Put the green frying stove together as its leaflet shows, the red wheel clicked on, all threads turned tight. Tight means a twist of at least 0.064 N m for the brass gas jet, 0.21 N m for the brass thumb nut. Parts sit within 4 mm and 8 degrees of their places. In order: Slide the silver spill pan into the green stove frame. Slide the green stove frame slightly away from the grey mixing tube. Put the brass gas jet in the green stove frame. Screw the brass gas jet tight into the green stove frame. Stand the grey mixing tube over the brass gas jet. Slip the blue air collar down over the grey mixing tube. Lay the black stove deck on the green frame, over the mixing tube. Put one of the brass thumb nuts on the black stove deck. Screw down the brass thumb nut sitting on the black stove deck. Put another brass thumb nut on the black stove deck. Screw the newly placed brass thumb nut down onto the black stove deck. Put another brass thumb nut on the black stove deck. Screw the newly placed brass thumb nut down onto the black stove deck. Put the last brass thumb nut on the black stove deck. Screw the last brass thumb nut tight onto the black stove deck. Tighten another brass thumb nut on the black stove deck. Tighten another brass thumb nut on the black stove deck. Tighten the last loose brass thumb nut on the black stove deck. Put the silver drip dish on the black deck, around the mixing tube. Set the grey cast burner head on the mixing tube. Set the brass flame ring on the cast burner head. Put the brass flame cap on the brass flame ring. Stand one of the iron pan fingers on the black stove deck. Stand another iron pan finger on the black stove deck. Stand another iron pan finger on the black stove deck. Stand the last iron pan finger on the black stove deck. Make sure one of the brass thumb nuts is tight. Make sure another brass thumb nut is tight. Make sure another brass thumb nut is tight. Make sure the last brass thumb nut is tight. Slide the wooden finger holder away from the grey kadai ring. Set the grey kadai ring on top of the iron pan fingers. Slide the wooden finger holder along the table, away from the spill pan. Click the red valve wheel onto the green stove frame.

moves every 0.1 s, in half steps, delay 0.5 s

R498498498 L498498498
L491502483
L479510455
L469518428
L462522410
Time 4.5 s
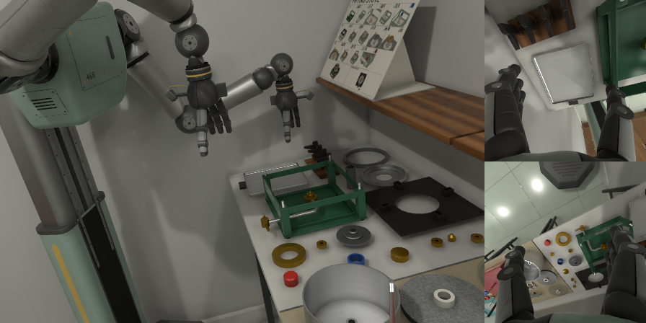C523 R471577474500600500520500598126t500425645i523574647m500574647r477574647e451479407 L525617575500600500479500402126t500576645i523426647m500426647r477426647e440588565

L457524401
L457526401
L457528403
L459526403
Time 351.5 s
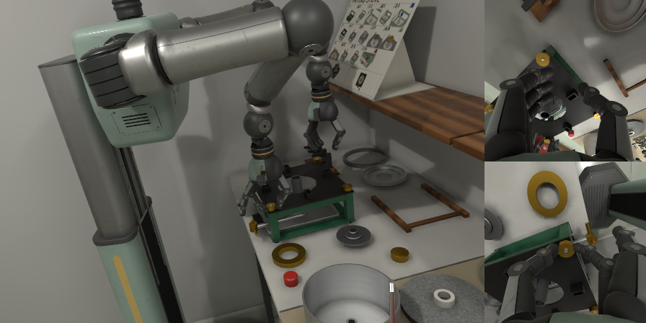C523 R500633479500600500400500510020t500481644i523577645m500519646r477586642e526518425 L549618534500600500584500446037t500528645i523474647m500474646r477474646e515517591

hold
hold
hold
R498498500
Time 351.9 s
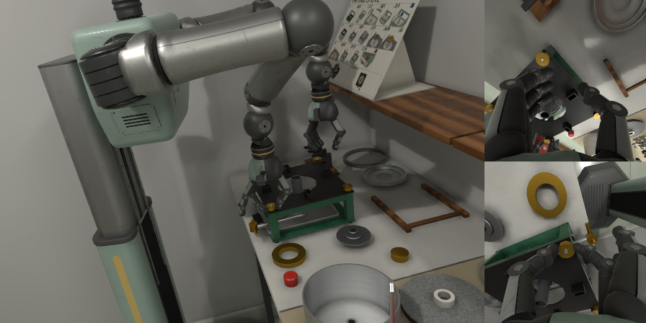C523 R499633478500600500401500510019t500482644i523577645m500519646r477586642e526518425 L549618534500600500584500446037t500528645i523474647m500474646r477474646e515517591

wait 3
Rt500520492m500467484
R498498502t500510497m500483494r500501499
R498498506t500499500m500499500r500501500
R498498506502502498500m500501500
Rr500501499
Rt500500499m500500499
R498498502t500499499i500502499m500500499
Rt500494500i500505498m500503500r500504498
Rt500491501i500514492m500505500r500509494
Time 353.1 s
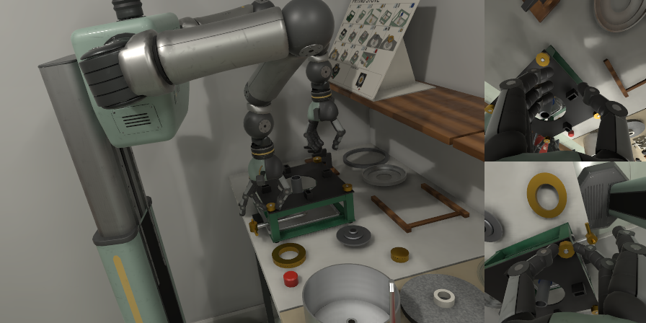C523 R500633479500600500401500511022t500480644i523577645m500520646r477585642e526518425 L549618534500600500584500446037t500528645i523474647m500474646r477474646e515517591

Ri500517491m500506500r500512492
Rt500495501i500516490m500504500
Ri500513491m500501500r500507494
Ri500506495
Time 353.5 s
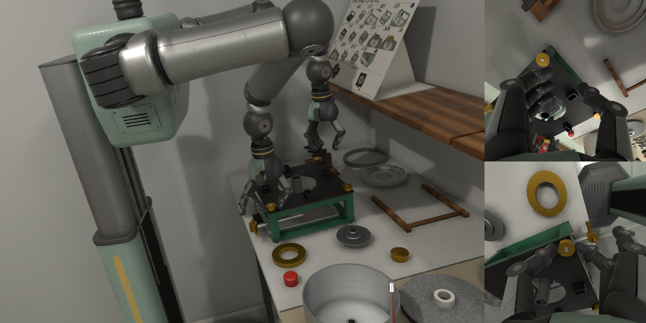C523 R500632479500600500401500512026t500479644i523578645m500523646r477586642e526518425 L550618534500600500584500446037t500528645i523474647m500474646r477474646e514517591

Ri500507494r500506494
Ri500504496r500506495
R498484498i500502498
R498460498
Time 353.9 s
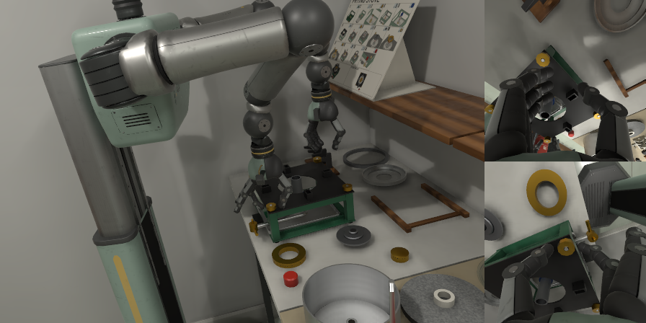C523 R500632479500600500401500511039t500471645i523596635m500528646r477596635e526518425 L549618534500600500584500446037t500528645i523474647m500474646r477474646e514517591

R498460498
R498478498
R498494498
hold
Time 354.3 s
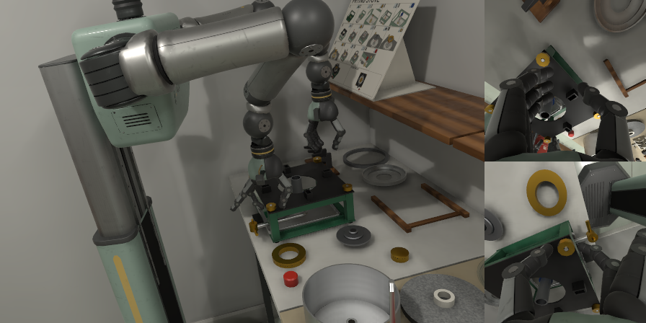C523 R500632479500600500401500511039t500471645i523602630m500527646r477599633e526517425 L549618534500600500584500446037t500528645i523474647m500474646r477474646e514517591

hold
R503490516 L503488482
R513474539 L509474457e521474458
R519468551 L518462435e530460436
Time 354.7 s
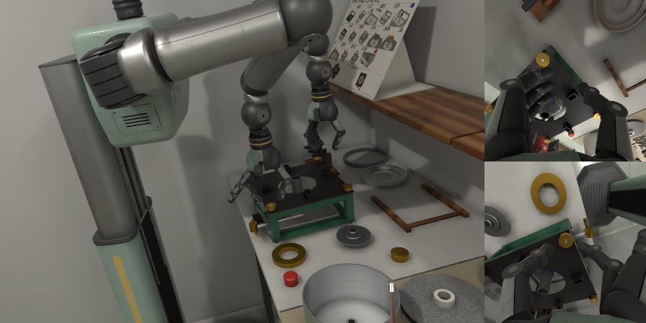C523 R499626479500600500401500511039t500471645i523602630m500527646r477602630e526513424 L549618534500600500584500446037t500528645i523474647m500474646r477474646e514517591

R519470551500502500500 L523452420e531460424
R512478535 L522448412e528454414
R505488514500500500500 L524446412e524460412
R498496502 L524448414e519472419
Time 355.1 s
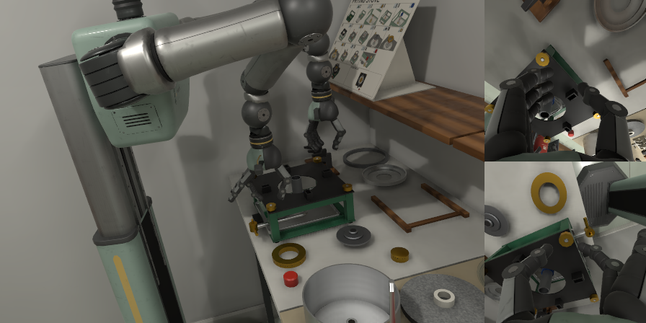C523 R501624482500600500401500511039t500471645i523602630m500527646r477602630e525511427 L550617532500600500584500446037t500528645i523474647m500474646r477474646e516515588

L524450416500500500500e514474417
L521456428e507466419
L516464445e502470434
L512476467
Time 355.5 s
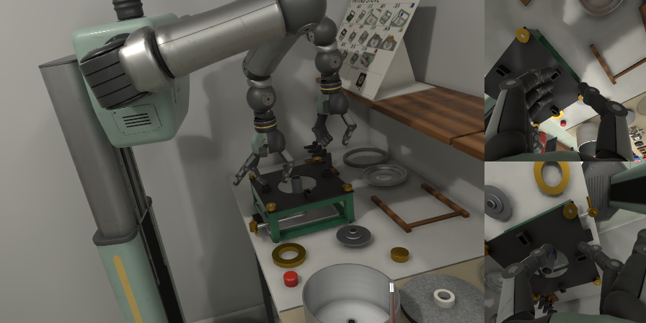C523 R504619492500600500401500512039t500471645i523602630m500527646r477602630e525508432 L556607514500600500584500446037t500528645i523474647m500474646r477474646e522505571

L503490488
hold
L498500502
hold
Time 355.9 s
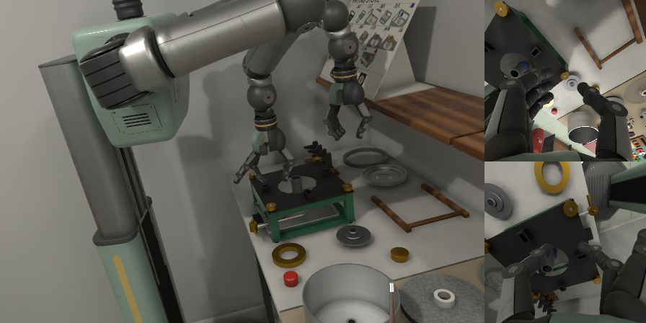C523 R504619491500600500401500512039t500471645i523602630m500527646r477602630e525509432 L562597498500600501584500446037t500528645i523474647m500474646r477474646e524498555

B499498504
B496494513
L496498498 B491488526
B487482539
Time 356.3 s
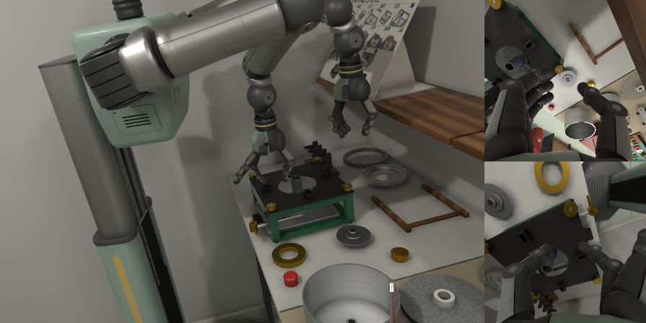C523 R504619492500600500401500512039t500471645i523602630m500527646r477602630e525508432 L563595495500600500584500446037t500528645i523474647m500474646r477474646e524498553

B484477551
B482473560
B480469567
B479467571
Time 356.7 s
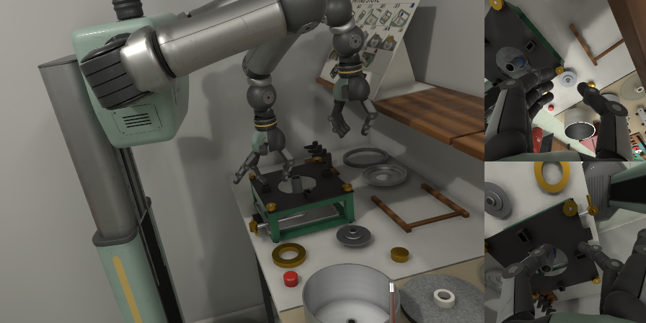C523 R503619492500600500400500509039t500471645i523602630m500527646r477602630e525508434 L562595497500600500586500448037t500528645i523474647m500474646r477474646e519498554

B478466573
B478466574
B479467571
B481470567
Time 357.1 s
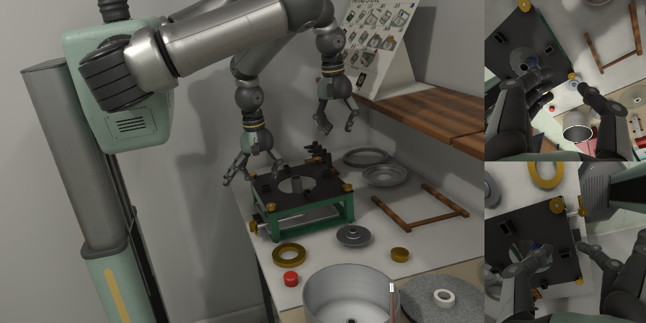C523 R493619494500600500400500492039t500471645i523602630m500527646r477602630e525508441 L550595509500600500593500463037t500528645i523474647m500474646r477474646e498498559

B483474559
B485477550
B488482539
B492488526
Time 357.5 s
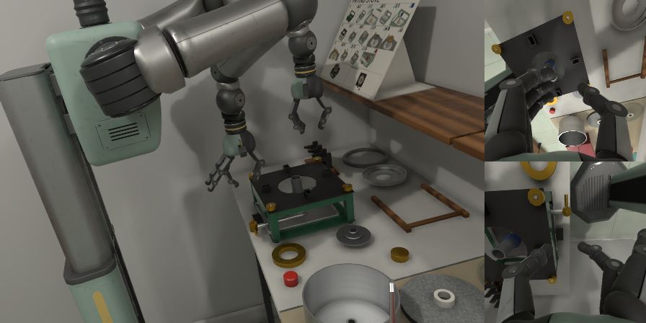C523 R480619495500600500404500470039t500471645i523602630m500527646r477602630e523508450 L533595521500600500599500485037t500528645i523474647m500474646r477474646e470498558

B495494514
hold
hold
hold
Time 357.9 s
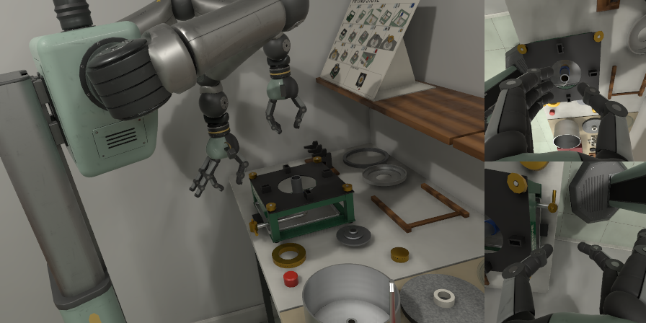C523 R471619493500600500411500455039t500471645i523602630m500527646r477602630e521509456 L518595528500600500600500502037t500528645i523474647m500474646r477474646e452498555

hold
hold
hold
R498502498 L498502498
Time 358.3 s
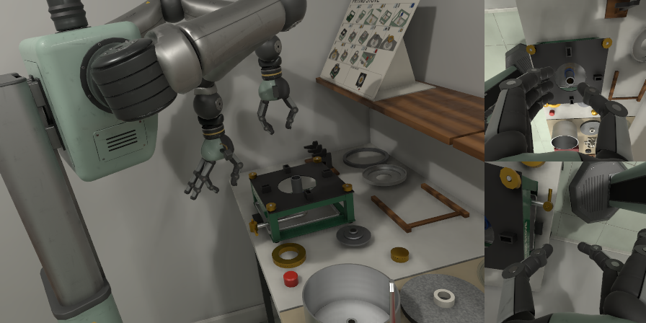C523 R469619492500600500413500451039t500471645i523602630m500527646r477602630e520509456 L515595529500600500600500505037t500528645i523474647m500474646r477474646e449498554

R500514498e502516498 L498514498e504518498
R500528498e502532498 L498528498e504534498
R500540500e502542498 L500540498e504542498
R500550500e500548502 L500548500e504548498
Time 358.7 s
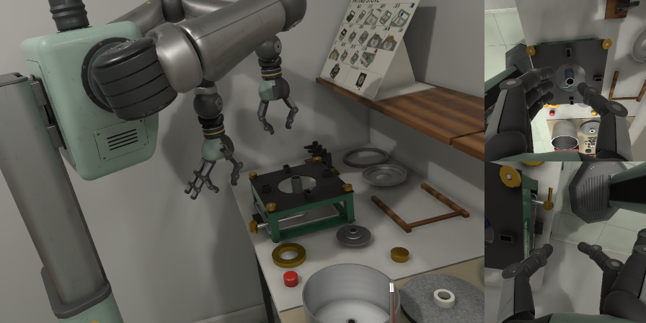C523 R469619492500600500413500451039t500471645i523602630m500527646r477602630e520508457 L514595529500600500600500505037t500528645i523474647m500474646r477474646e449498554

R498548498e500548500 L498548498e504548498
R498544496e502548498 L498544498e504548498
R500540498e502542498 L498538498e502544498
R500540498e502542498 L498540498e502544498
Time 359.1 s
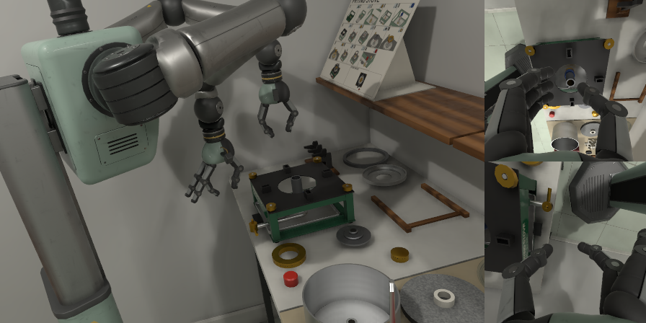C523 R469624492500600500413500451039t500471645i523602630m500527646r477602630e520514457 L514600529500600500600500505037t500528645i523474647m500474646r477474646e449504554

R498540498e502544498 L498542498e504546498
R498540498e502544498 L498540498e504544498
R500538498e502540498 L498536498e502542498
R500538498e502540498 L498536498e502542498
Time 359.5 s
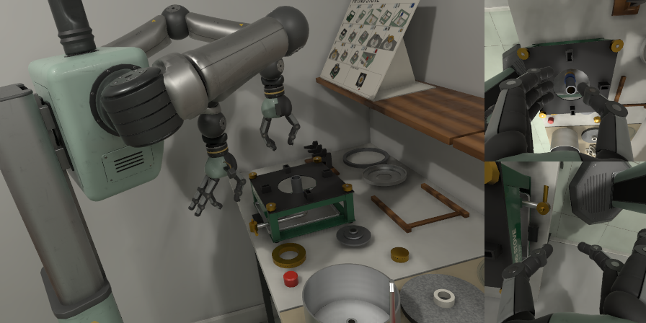C523 R469635492500600500413500451039t500471645i523602630m500527646r477602630e520525457 L514611529500600500600500505037t500528645i523474647m500474646r477474646e449514554

R498534498e502538498 L498534498e502540498
R498524498e502530496 L500524498e502532496
Le502516496
hold
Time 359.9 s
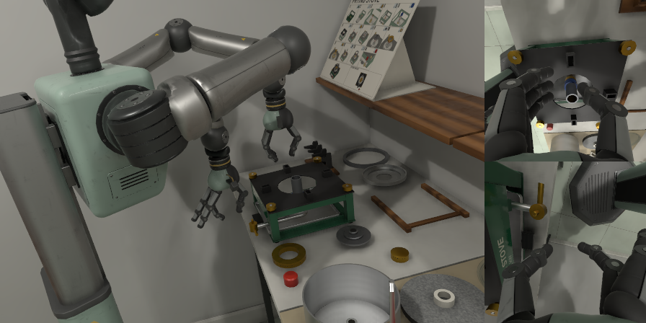C523 R469644492500600500413500451039t500471645i523602630m500527646r477602630e520534457 L514620529500600500600500505037t500528645i523474647m500474646r477474646e449523554

hold
hold
hold
R508474526 L500496524
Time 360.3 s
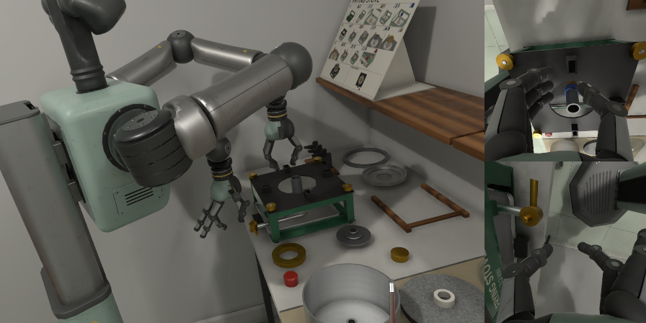C523 R469650492500600500413500451039t500471645i523602630m500527646r477602630e520540457 L514626530500600500600500505037t500528645i523474647m500474646r477474646e449529554

R516446553 L500492554
R523428575500498500500 L493496581
R528422584 L486506593
R536424590500498500500 L481512600
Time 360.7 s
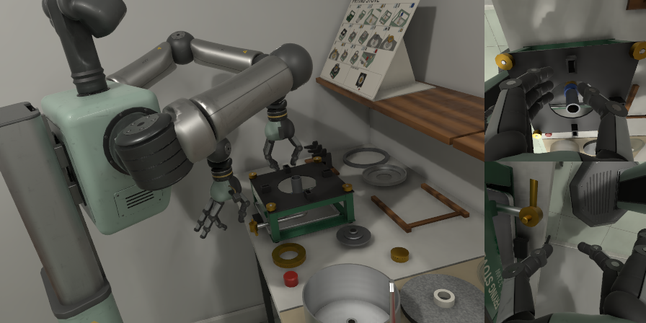C523 R469650492500600500413500451039t500471645i523602630m500527646r477602630e520540456 L515626529500600500600500505037t500528645i523474647m500474646r477474646e449529554

R544430591 L479514600
R552440593e462470525 L478516598
R554454589e456480533 L480516594
R545486569502498500500 L483512575
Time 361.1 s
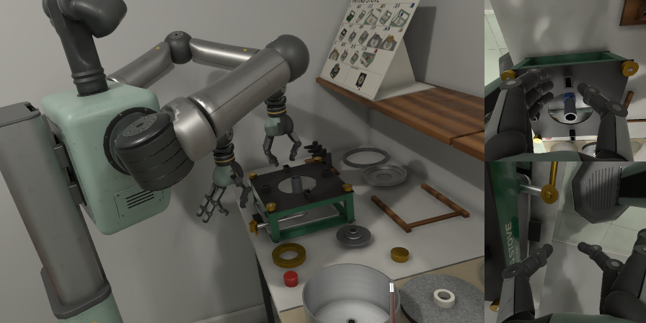C523 R473638505500600500413500451039t500471645i523602629m500527646r477602630e517531457 L514626543500600500600500505037t500528645i523474647m500474646r477474646e444529559

R531516544 L488508555
R515518517 L494502526
R506506502 L498498506
hold
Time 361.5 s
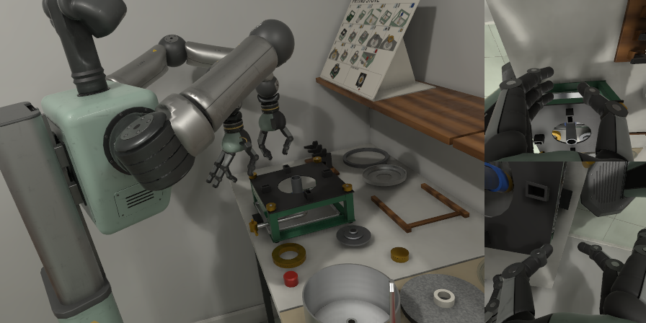C523 R483624526500600500413500450039t500471645i523602629m500527646r477602630e509525462 L509629565500600500600500505037t500528645i523474647m500474646r477474646e438532565

hold
hold
hold
R496514496500512500500
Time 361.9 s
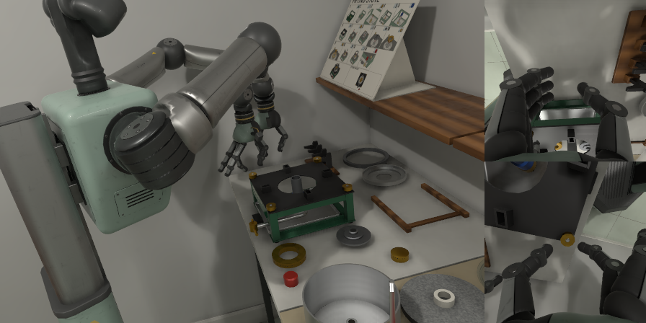C523 R489625535499600500414499449039t500471645i523602629m500527646r477602630e506527466 L507631576500600500600500505037t500528645i523474647m500474646r477474646e437533566

R494528494500526500500
R493532492500528498500
R495528492500524498500
R498516494500514500500
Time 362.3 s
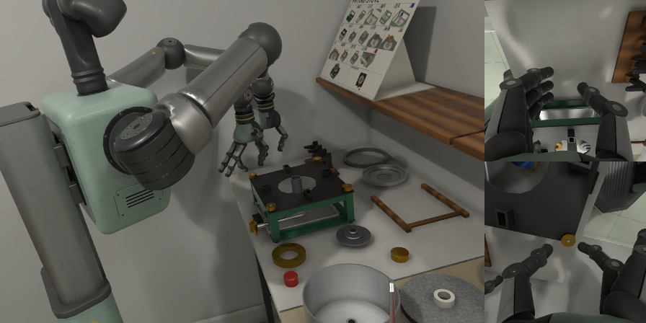C523 R489626535500600500414500449039t500471645i523602629m500527646r477602630e506527466 L507631576500600500600500505037t500528645i523474647m500474646r477474646e437533566

hold
hold
hold
Rt500503500m500497500
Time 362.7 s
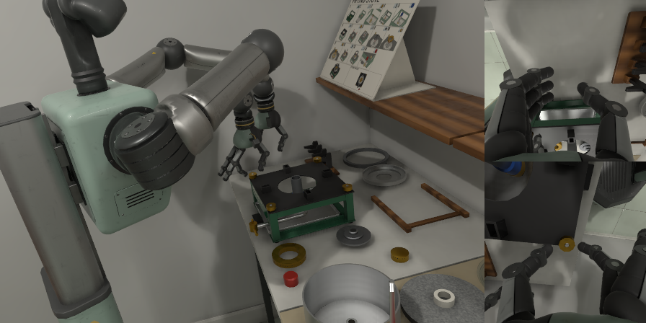C523 R488631534500600500407500464039t500471645i523602629m500527646r477602630e507533467 L507631576500600500600500505037t500528645i523474647m500474646r477474646e437533566

Rt500507500m500494500
Rt500510500m500491500
Rt500512500m500489500
Rt500508500
Rt500505498i500499501m500491497r500499500
